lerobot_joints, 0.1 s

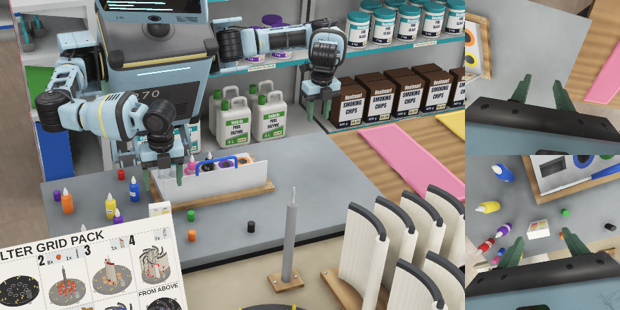R joints 124 23 -84 79 -87 98 -120, 578 -116 149, -1 0 -100, 7 100 0, 76. L joints 148 80 -106 115 100 -100 35, 412 429 169, 0 0 -100, 0 100 0, 45. Torso joints 375. Base. Camera 1914 -425 1142, -78 30 -55, 34 94 2
{"right_j1.pos": 123.5, "right_j2.pos": 22.7, "right_j3.pos": -84.0, "right_j4.pos": 78.8, "right_j5.pos": -87.0, "right_j6.pos": 98.4, "right_j7.pos": -119.6, "right_grip.pos": 69, "left_j1.pos": 148.4, "left_j2.pos": 80.3, "left_j3.pos": -105.5, "left_j4.pos": 114.7, "left_j5.pos": 99.8, "left_j6.pos": -100.1, "left_j7.pos": 34.7, "left_grip.pos": 41, "t1.pos": 375.0, "forward.pos": 0.0, "left.pos": 0.0, "turn_left.pos": 0.0}

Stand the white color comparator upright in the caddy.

{"right_j1.pos": 120.9, "right_j2.pos": 23.8, "right_j3.pos": -85.2, "right_j4.pos": 77.1, "right_j5.pos": -89.5, "right_j6.pos": 95.5, "right_j7.pos": -122.2, "right_grip.pos": 69, "left_j1.pos": 148.4, "left_j2.pos": 80.4, "left_j3.pos": -105.5, "left_j4.pos": 114.7, "left_j5.pos": 99.8, "left_j6.pos": -100.1, "left_j7.pos": 34.7, "left_grip.pos": 41, "t1.pos": 375.0, "forward.pos": 0.0, "left.pos": 0.0, "turn_left.pos": 0.0}
